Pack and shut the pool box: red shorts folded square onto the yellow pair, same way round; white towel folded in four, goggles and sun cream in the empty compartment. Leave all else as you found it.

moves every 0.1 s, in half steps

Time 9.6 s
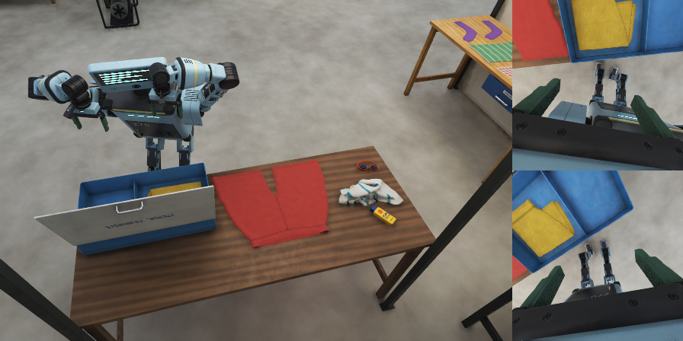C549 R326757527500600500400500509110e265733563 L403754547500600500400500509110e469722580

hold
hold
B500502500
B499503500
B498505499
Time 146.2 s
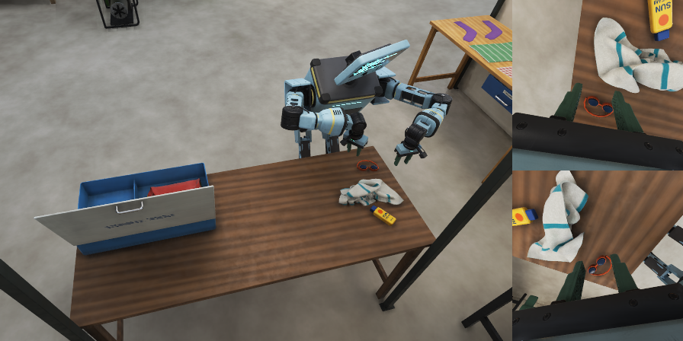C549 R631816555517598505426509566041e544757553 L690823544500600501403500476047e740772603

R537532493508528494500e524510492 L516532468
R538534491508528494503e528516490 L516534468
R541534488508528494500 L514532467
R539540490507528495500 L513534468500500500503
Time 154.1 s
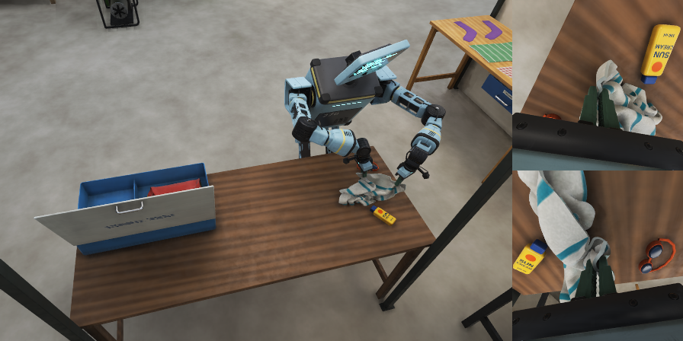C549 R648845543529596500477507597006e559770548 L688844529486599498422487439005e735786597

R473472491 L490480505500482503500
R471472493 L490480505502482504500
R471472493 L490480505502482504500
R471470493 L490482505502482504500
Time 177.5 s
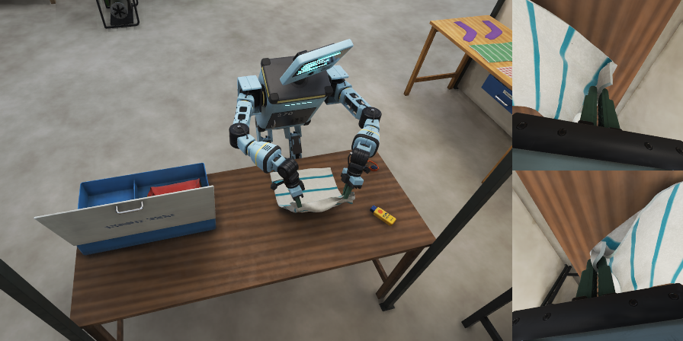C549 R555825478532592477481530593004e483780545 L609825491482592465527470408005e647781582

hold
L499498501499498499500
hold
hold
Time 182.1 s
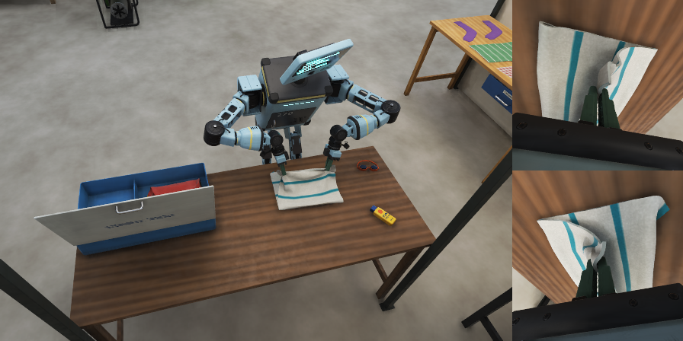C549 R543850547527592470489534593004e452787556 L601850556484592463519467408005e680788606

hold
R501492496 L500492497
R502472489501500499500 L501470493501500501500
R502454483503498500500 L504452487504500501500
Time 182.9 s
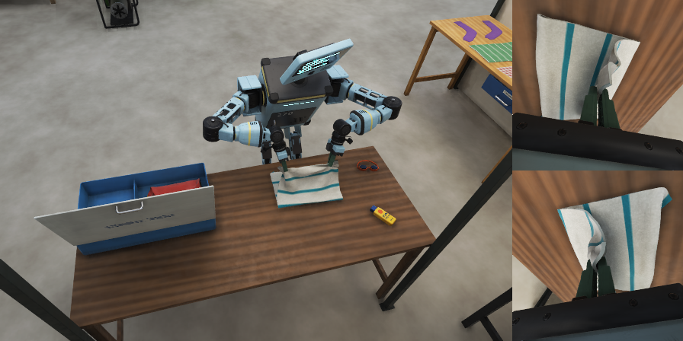C549 R544836542528592474487531594004e451780556 L602835553483593466521470407005e680781606

R501448490503498500500 L501448496504500501500e499470501
R498448493503500500500 L500446497504500501500e500472503
R498448496504500501500 L500448497503498503500e496470502
R499448499504498498500 L500448500501498501500e500472503
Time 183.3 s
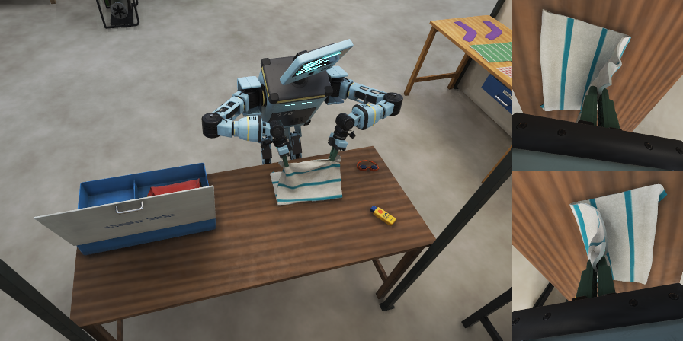C549 R543825541528593477485528595004e450775557 L602824552482593468522473406005e679774607

R497448503504498498500e498474509 L500448503503498500500
R496448504503498500500e496474507 L499448507504498501500
R495448506503498500500e502474507 L496448510
R496448507503498500500e496476507 L498448511501498501500
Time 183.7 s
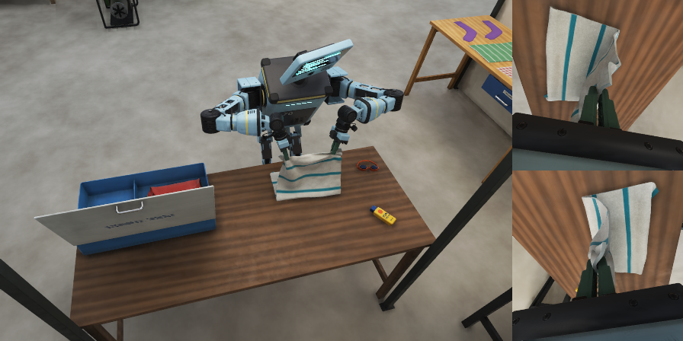C549 R543813542530593480484526595004e450769559 L601813553481593470523474406005e679769608

R495448509503498500500e499478507 L495450514503498503500
R493448510503496500500e499480507 L496446516
R493448513e499480507 L495448517504498501500
R493446513503498500500e502478507 L494446519
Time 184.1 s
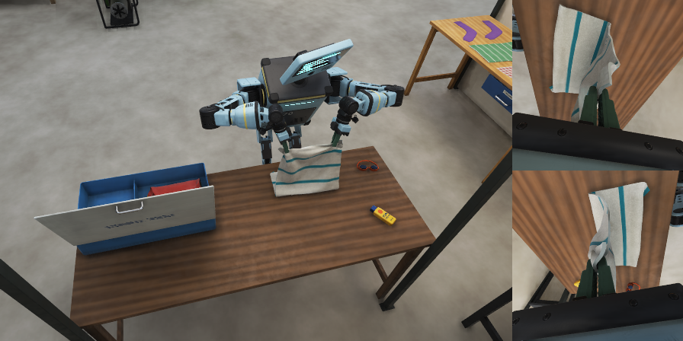C549 R542802544531593482482524595004e449765561 L600801557480594471525476406005e678763609

R495450514504498501500e502476507 L494450521
R495448514506498500500 L495450520503498503500
R495448514503498500500 L495448520
R494450516503496500500 L495450520504498501500
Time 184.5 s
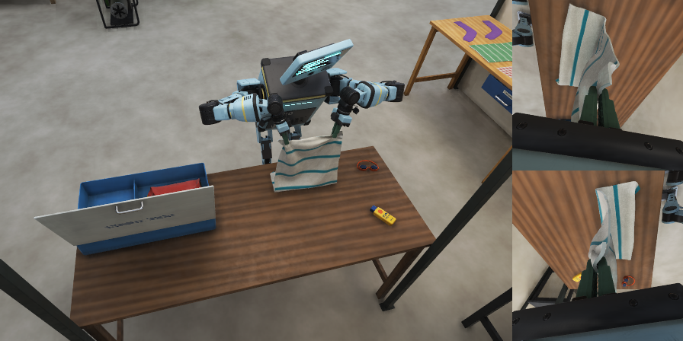C549 R541790547531594485481522596004e449760562 L599790561479594472526478406005e677758610

R494450516504498501500 L494450519504500501500
R494450516 L494450519504500501500
R495452517503500500500 L497452521504500501500
R495450520503498500500 L495452523
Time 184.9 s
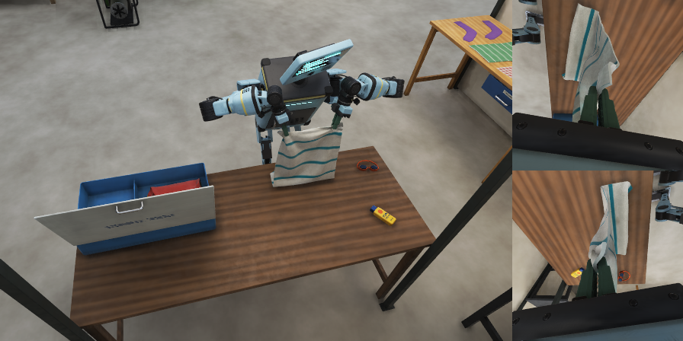C549 R540780551532594487480520596004e450756563 L598780566478594475526481405005e675753611

R494452521504498501500 L495450523504500501500
R494452524504500501500e505474510 L495450523504500501500
R493452526506500500500e503474511 L495452523503500503500
R493452526e503476511 L494452524504500501500
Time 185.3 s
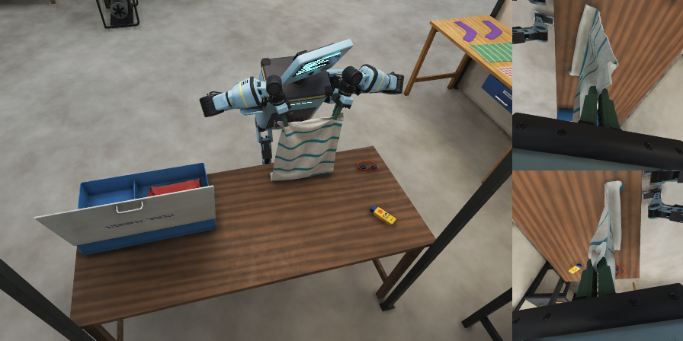C549 R538769556532594490479517596004e451751565 L596769571477594476526483405005e674748613

R493454526504500501500e506476511 L494452524504500501500
R493454526504500501500 L495454526e489472512
R494452524 L495452526504500501500e491472513
R494452524503500500500 L495452526
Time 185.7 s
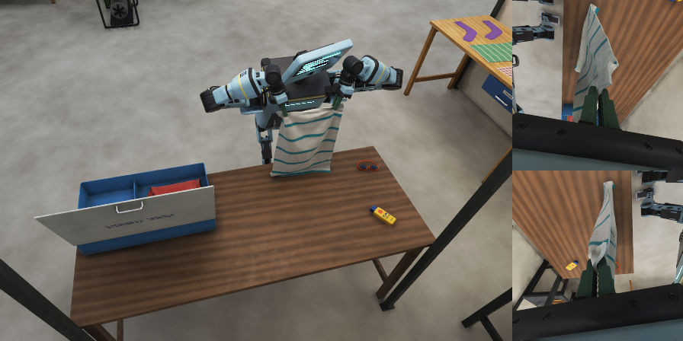C549 R537759562532594492479515596004e452746568 L595758576476595479526485405005e671743615

R492454523506500500500 L494454524504502501500
R493452526506498500500 L494452524506502503500
R493454526504498501500 L494452524504500504500
R493454526504500501500 L494452524504500504500
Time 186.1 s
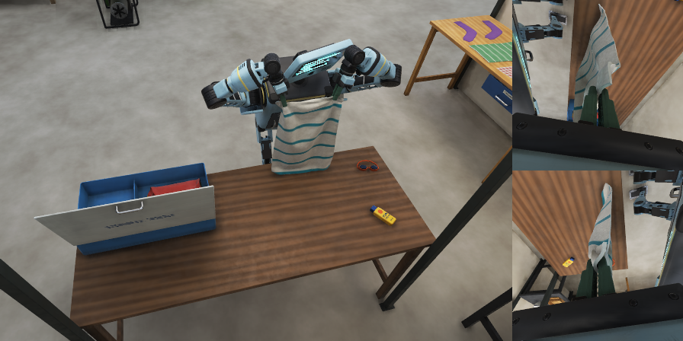C549 R535748567532595495478512597004e454741569 L594748582474595482526488404005e669738616

R493454526507500501500 L494454527504500501500
R494460521 L495460523504500501500
R498478511503500500500 L498478511
hold
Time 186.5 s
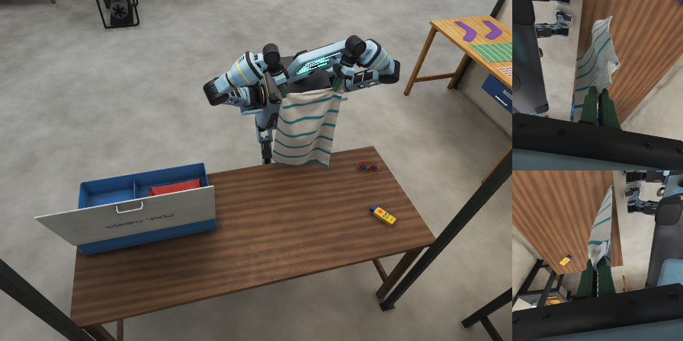C549 R534741572532595498478509597004e456738571 L593740586472595484526491404005e666735617

hold
hold
hold
hold
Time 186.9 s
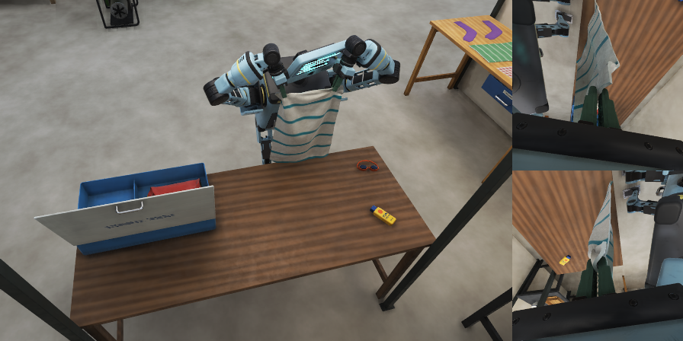C549 R534741572532595499478509597004e457738571 L593740586472595484526491404005e666735617

hold
hold
hold
hold
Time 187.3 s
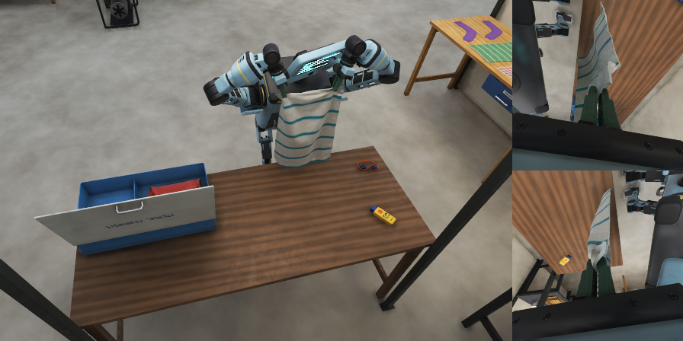C549 R534741572532595499478509597004e457738571 L593740586472595484526491404005e666735617

hold
hold
hold
hold
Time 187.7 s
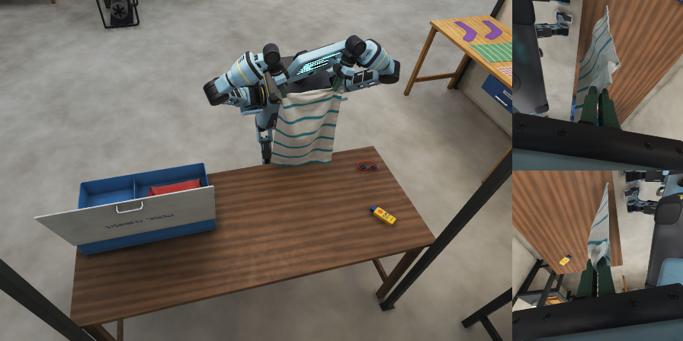C549 R534741572532595499478509597004e457738571 L593740586472595484526491404005e666735617

hold
hold
hold
hold
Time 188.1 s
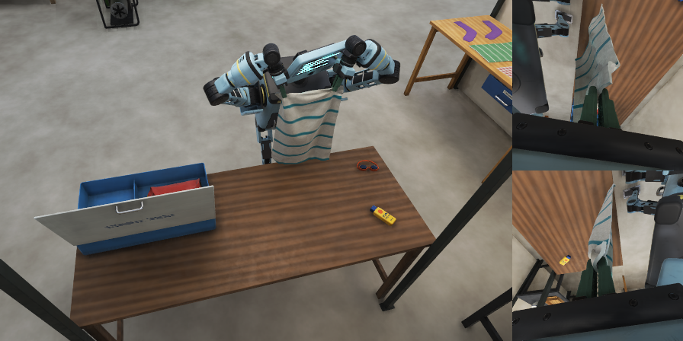C549 R534741572532595499478509597004e457738571 L593740586472595484526491404005e666735617

hold
hold
hold
hold
